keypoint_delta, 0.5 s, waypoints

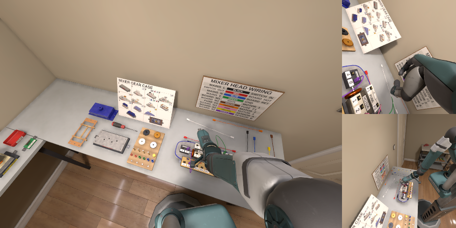R 162 683 263, 17 96 23, -16 -21 97, 8, tips 18 31 106, 18 64 108, 6 43 74. Base. Head 82 58. Camera 931, 0 85 53, 100 0 0

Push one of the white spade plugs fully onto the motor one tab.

R499500499502500501502500501t500500500i500500500m500500500 B525501523
